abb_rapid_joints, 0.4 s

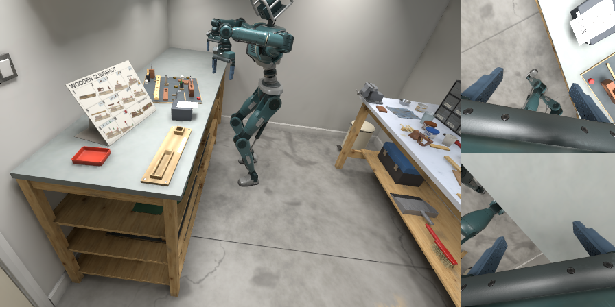R joints 98 71 -91 119 -85 93 -11, 386 -308 178, 1 1 -100, 85 -52 0, 110. L joints 9 108 -4 93 -72 95 -133, 353 535 268, -1 1 -100, 71 -71 -1, 110. Torso joints 424. Base. Camera 429 1828 690, -11 -80 -58, -99 6 10
T_ROB_R: MoveAbsJ [97.6,71.1,-91.4,118.6,-85.2,93.3,-11.0], vmax, fine, tool0;
T_ROB_R: g_MoveTo 110.0;
T_ROB_L: MoveAbsJ [8.7,108.2,-3.6,92.9,-72.0,94.9,-133.4], vmax, fine, tool0;
T_ROB_L: g_MoveTo 110.0;
Set_torso [424.0];
Set_base [0.0,0.0,0.0];

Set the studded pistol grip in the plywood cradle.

T_ROB_R: MoveAbsJ [97.6,71.1,-91.4,118.7,-85.2,93.4,-10.9], vmax, fine, tool0;
T_ROB_L: MoveAbsJ [8.8,108.1,-3.7,92.9,-72.0,94.9,-133.5], vmax, fine, tool0;
Set_base [27.6,51.4,12.5];
